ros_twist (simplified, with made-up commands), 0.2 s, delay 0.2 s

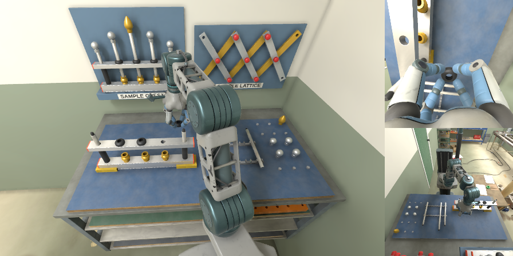R 600 183 188, 0 0 -100, 80 -60 0, 32, tips 0 -24 157, 25 0 157, 0 27 157, -26 0 157. Base. Head -4 43. Camera 24 158 683, 73 -5 -68, -6 -100 0

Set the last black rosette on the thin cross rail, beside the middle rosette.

twist: {linear: {x: -0.158, y: 0.084, z: 0.074}, angular: {x: 0.00, y: -0.02, z: 0.32}}
gripper: {position: 0.018}
thumb: {thumb_x: 0.000, thumb_y: 0.000, thumb_z: 0.000}
index: {index_x: 0.000, index_y: 0.000, index_z: 0.000}
middle: {middle_x: 0.000, middle_y: 0.000, middle_z: 0.000}
ring: {ring_x: 0.000, ring_y: 0.000, ring_z: 0.000}
cmd_vel: {linear: {x: 0.000, y: 0.000}, angular: {z: 0.00}}
head: {pan: 0.00, tilt: 0.00}
